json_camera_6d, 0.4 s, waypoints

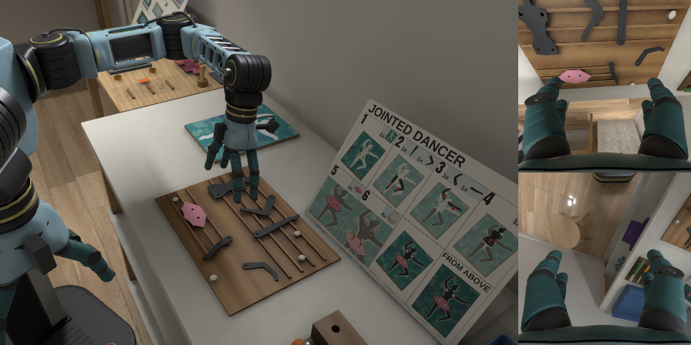R -235 142 478, -2 79 62, 61 -48 64, 112, tips 19 -66 131, 19 66 131, -19 66 131, -19 -66 131. L -59 13 885, -17 87 46, 50 48 -72, 112, tips 19 66 131, 19 -66 131, -19 -66 131, -19 66 131. Base. Camera 711, 2 -79 -62
{"right": {"position": [-0.235, 0.142, 0.478], "rotation": [-0.796, -0.387, 0.466, 0.605, -0.480, 0.635], "gripper": 0.112, "thumb": [0.019, -0.066, 0.131], "index": [0.019, 0.066, 0.131], "middle": [-0.019, 0.066, 0.131], "ring": [-0.019, -0.066, 0.131]}, "left": {"position": [-0.059, 0.013, 0.885], "rotation": [0.847, -0.107, 0.521, 0.502, 0.481, -0.719], "gripper": 0.112, "thumb": [0.019, 0.066, 0.131], "index": [0.019, -0.066, 0.131], "middle": [-0.019, -0.066, 0.131], "ring": [-0.019, 0.066, 0.131]}, "base": [0.000, 0.000, 0.000]}

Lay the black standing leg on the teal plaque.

{"right": {"position": [-0.235, 0.142, 0.478], "rotation": [-0.796, -0.387, 0.466, 0.605, -0.481, 0.634], "gripper": 0.112, "thumb": [0.019, -0.066, 0.131], "index": [0.019, 0.066, 0.131], "middle": [-0.019, 0.066, 0.131], "ring": [-0.019, -0.066, 0.131]}, "left": {"position": [-0.045, 0.018, 0.868], "rotation": [0.842, -0.305, 0.445, 0.538, 0.524, -0.660], "gripper": 0.112, "thumb": [0.019, 0.066, 0.131], "index": [0.019, -0.066, 0.131], "middle": [-0.019, -0.066, 0.131], "ring": [-0.019, 0.066, 0.131]}, "base": [0.000, 0.000, 0.000]}
